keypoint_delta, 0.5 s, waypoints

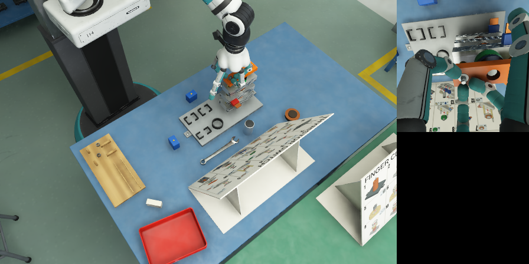R 106 834 672, 0 100 0, 92 0 -40, 18, tips 0 -17 132, 93 -31 143, 10 14 132, -9 13 132, -94 -30 143. Base. Camera 1025, 0 87 49, 100 0 0

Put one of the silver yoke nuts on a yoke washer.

R495475498496500502504501497t500499500i517495489m500500500r499501500l482494487 B500500500
